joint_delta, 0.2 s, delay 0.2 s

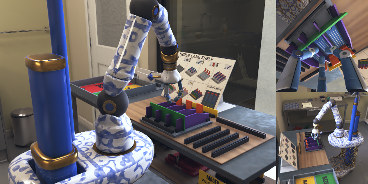R joints 43 17 66 121 -21 46 12, 435 112 132, 12 6 -99, 91 39 13, 21, tips 0 -19 147, 16 9 146, -15 9 147. Torso joints 526. Base. Camera -420 -849 553, 55 79 -29, 82 -58 -2

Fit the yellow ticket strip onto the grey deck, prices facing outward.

R521532543496377441318501t500499500i500500500m499500500 B500500500
